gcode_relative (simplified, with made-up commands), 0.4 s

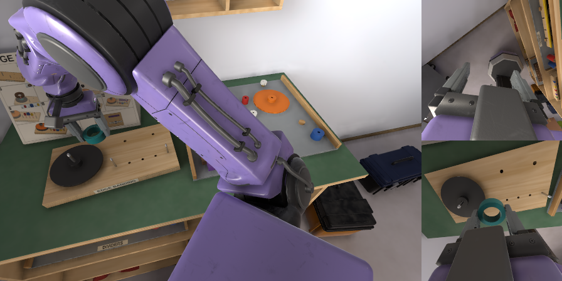R 553 -244 958, -1 0 -100, -71 -71 1, 57. L 428 277 951, 0 0 -100, 0 -100 0, 94. Base. Head -62 51. Camera 86 -67 1384, 30 -56 -77, -88 -47 0

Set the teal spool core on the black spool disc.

T1 G91 G1 X51.5 Y49.0 Z-6.9 A0.0 B0.0 C0.0 S46.9
